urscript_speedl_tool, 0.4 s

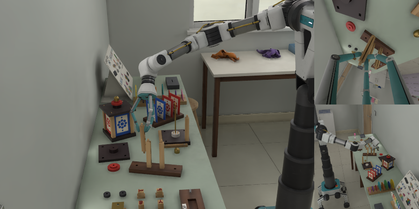R -72 710 1366, -7 74 -66, 99 0 -11, 12, tips 0 -25 201, 5 3 199, -6 2 199. Base. Camera 872, -1 40 92, 100 3 0

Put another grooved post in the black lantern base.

speedl(in_tool([0.148, 0.105, -0.126, -0.11, -0.01, -0.14]), a=5)
rq_move(255)
set_thumb([0.000, 0.000, 0.000])
set_index([0.000, 0.000, 0.000])
set_middle([0.000, 0.000, 0.000])
set_base([0.000, 0.000, 0.000])
